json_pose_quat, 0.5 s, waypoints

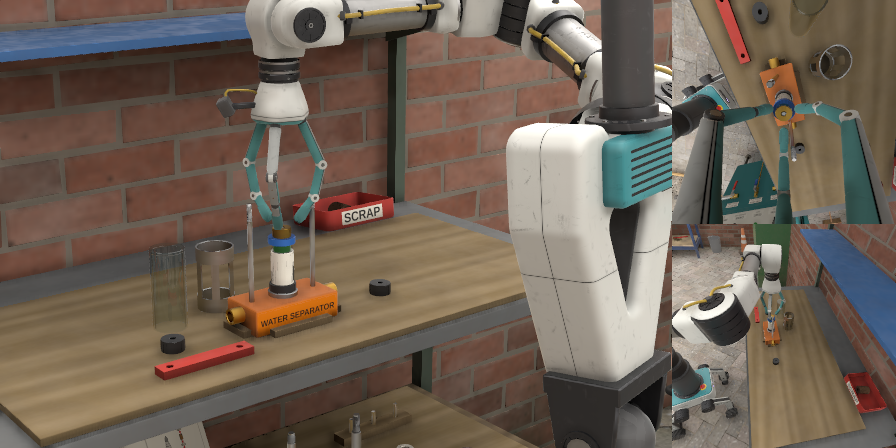R 590 -104 175, 0 1 -100, 52 -86 -1, 39, tips 0 -26 200, 22 13 199, -23 13 199. Base. Camera -491 1066 637, 61 -74 -29, -77 -64 -1
{"arm": {"position": [0.590, -0.104, 0.175], "rotation": [0.004, -0.963, -0.269, -0.001], "gripper": 0.039, "thumb": [0.000, -0.026, 0.200], "index": [0.022, 0.013, 0.199], "middle": [-0.023, 0.013, 0.199]}, "base": [0.000, 0.000, 0.000]}

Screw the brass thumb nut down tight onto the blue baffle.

{"arm": {"position": [0.590, -0.104, 0.157], "gripper": 0.020, "thumb": [0.000, -0.015, 0.200], "index": [0.012, 0.007, 0.199], "middle": [-0.013, 0.008, 0.199]}}
